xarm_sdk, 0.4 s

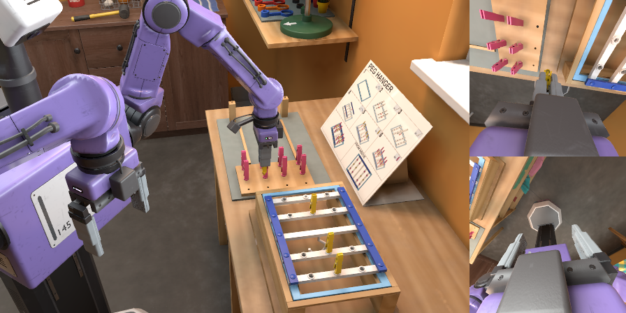R 345 -97 424, 0 0 -100, 0 -100 0, 94. L 318 456 165, 0 1 -100, 62 -78 -1, 10. Base. Camera 752 -411 910, -42 68 -60, 86 51 -2
right.set_servo_cartesian([345.2, -97.2, 424.3, 180.0, 0.0, 0.0])
right.set_gripper_position(850)
left.set_servo_cartesian([317.8, 455.9, 164.6, -179.7, -0.3, 38.6])
left.set_gripper_position(95)
base.move(0.0, 0.0, 0.0)

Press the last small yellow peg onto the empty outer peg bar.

right.set_servo_cartesian([345.5, -97.0, 424.3, 180.0, 0.0, 0.0])
left.set_servo_cartesian([420.2, 430.7, 189.2, -180.0, -0.2, 38.5])
left.set_gripper_position(4)
